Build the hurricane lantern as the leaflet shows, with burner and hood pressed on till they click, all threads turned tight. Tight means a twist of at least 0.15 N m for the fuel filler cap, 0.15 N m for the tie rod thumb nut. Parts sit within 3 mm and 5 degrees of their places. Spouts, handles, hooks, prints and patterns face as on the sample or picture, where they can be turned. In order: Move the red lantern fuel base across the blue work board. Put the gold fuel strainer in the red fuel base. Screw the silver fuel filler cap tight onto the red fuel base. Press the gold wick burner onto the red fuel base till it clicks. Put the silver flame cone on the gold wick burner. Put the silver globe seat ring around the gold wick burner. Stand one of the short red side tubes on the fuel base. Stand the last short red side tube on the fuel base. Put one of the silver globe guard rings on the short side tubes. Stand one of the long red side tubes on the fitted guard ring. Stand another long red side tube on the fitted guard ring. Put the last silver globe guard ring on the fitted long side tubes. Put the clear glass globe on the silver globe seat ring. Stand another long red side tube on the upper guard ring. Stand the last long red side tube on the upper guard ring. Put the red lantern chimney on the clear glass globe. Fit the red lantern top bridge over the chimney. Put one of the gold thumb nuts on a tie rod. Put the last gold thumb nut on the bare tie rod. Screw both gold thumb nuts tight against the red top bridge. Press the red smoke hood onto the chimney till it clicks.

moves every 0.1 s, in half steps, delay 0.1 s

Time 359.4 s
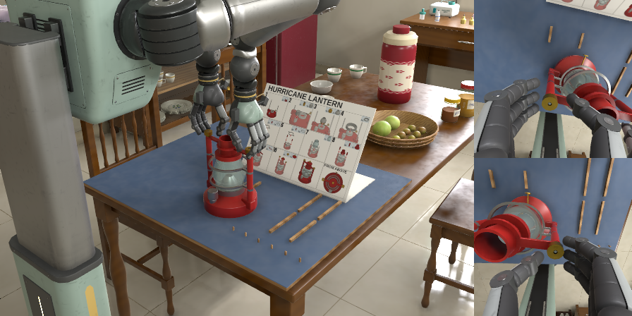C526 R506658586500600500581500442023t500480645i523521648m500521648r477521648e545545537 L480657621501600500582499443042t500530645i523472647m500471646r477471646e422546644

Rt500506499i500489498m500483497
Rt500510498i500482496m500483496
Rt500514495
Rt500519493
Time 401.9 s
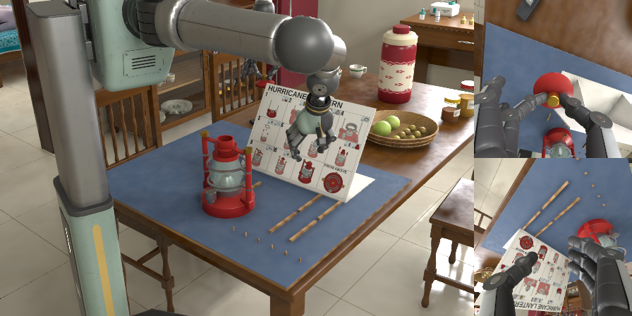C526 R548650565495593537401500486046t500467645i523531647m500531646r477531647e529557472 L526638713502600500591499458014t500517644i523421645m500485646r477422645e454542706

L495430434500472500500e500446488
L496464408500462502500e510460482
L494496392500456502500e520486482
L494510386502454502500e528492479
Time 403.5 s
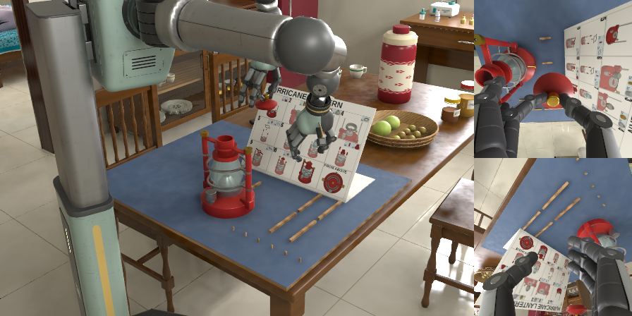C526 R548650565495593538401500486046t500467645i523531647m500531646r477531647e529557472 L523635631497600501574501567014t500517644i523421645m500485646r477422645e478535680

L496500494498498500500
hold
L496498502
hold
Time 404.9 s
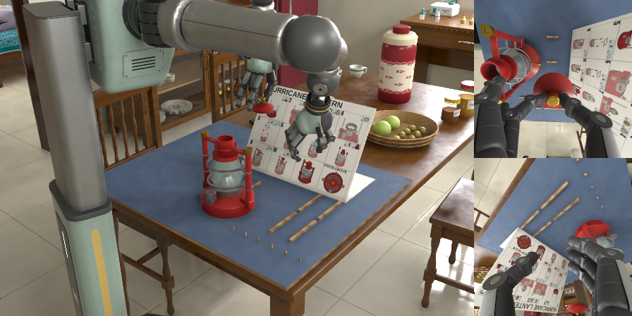C526 R547650566493593537402500481046t500467645i523531647m500531646r477531647e531557471 L518636627496600500568502573014t500517644i523421645m500485646r477422645e474536675

B463457549
B460454553
B460454554
B463456552
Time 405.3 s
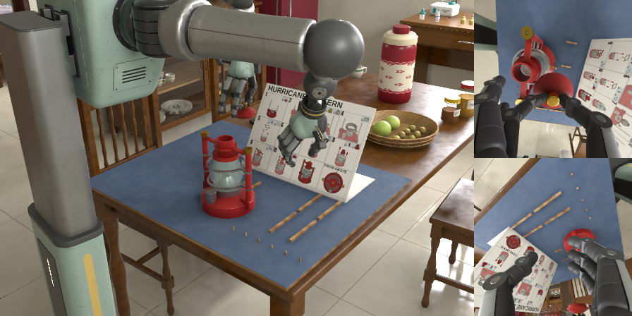C526 R541650558488593536406501466046t500467645i523531647m500531646r477531647e540557464 L504635615497600500557502582014t500517644i523421645m500485646r477422645e455536659

B466459547
B471466540
B478475530
B486485519
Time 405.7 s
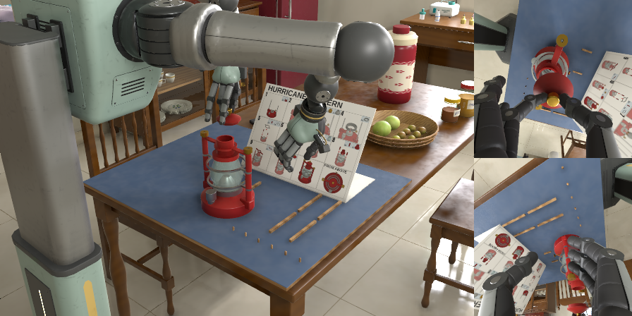C526 R538650553483592534411500454046t500467645i523531647m500531646r477531647e551557460 L494635604497600500545502589014t500517644i523421645m500485646r477422645e437536639

B495494507
hold
hold
hold
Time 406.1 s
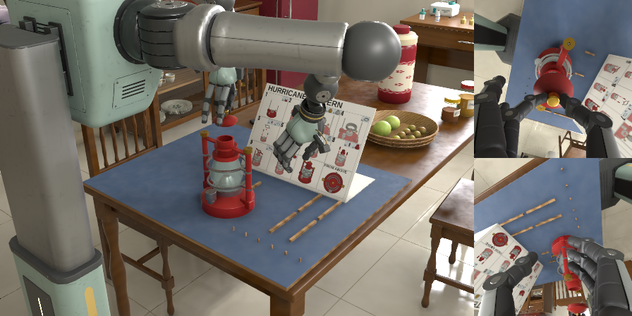C526 R538650553482593533412500452046t500467645i523531647m500531646r477531647e554557460 L492635604497600499543502590014t500517644i523421645m500485646r477422645e434536635

hold
L496494490502500500500
L496496496
hold
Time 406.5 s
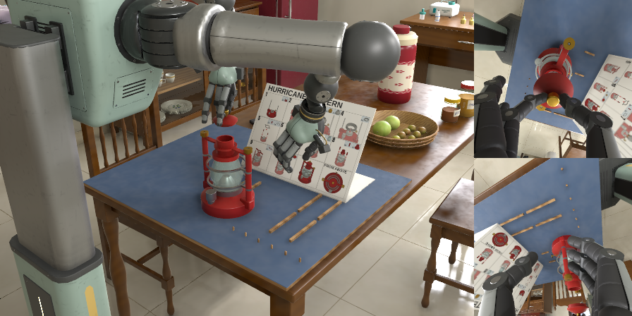C526 R538650552482593534412501452046t500467645i523531647m500531646r477531647e553557459 L492635602496600500543501590014t500517644i523421645m500485646r477422645e434536635

hold
hold
L494516500
L492532496
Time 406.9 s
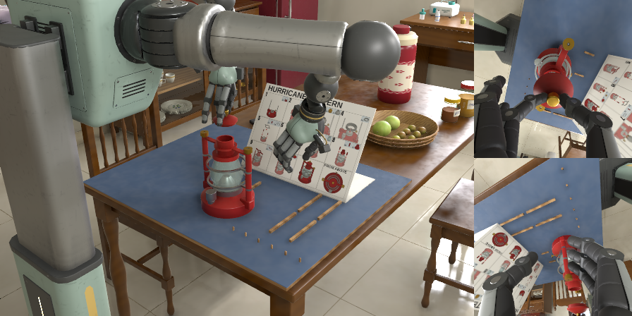C526 R538650553482593533412500452046t500467645i523531647m500531646r477531647e553557459 L492636603497600500543502590014t500517644i523421645m500485646r477422645e434536635

L492536498
L494528500
L496516500
hold
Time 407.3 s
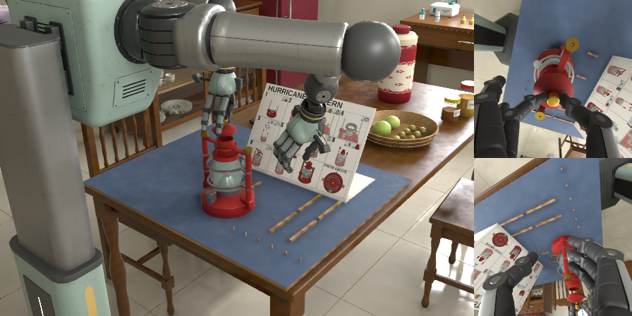C526 R538650553482593533412500452046t500467645i523531647m500531646r477531647e553557459 L491643603496600500543501590014t500517644i523421645m500485646r477422645e435541635

hold
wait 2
L496504500500500496500
L496510500498500494500
L496512500
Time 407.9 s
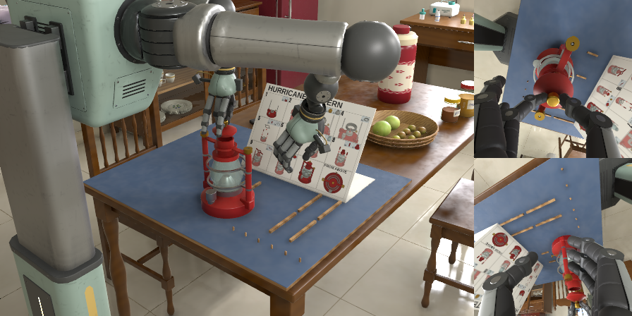C526 R538650553482593533412500452046t500467645i523531647m500531646r477531647e553557459 L491644603498600500543501590014t500517644i523421645m500485646r477422645e435541636

L496510500500502498500
L498508498
L498508498
L498508500
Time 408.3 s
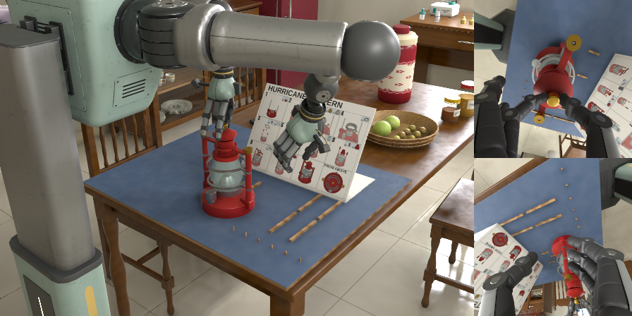C526 R538650553482593533412500452046t500467645i523531647m500531646r477531647e553557459 L491646603499600500543501590014t500517644i523421645m500485646r477422645e434543636

L496508500
L496508500
L496508500
hold
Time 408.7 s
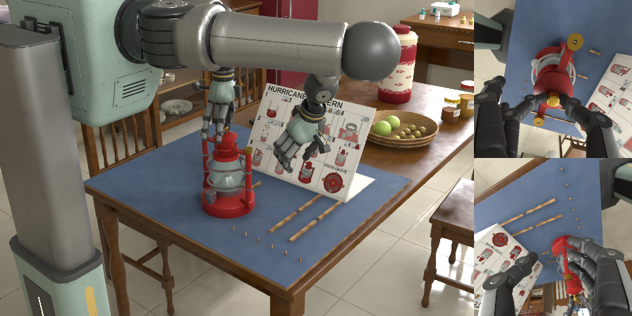C526 R538650553482593533412500452046t500467645i523531647m500531646r477531647e553557459 L491649603499600500543501590014t500517644i523421645m500485646r477422645e435545636

hold
hold
hold
L496506500
L496514500
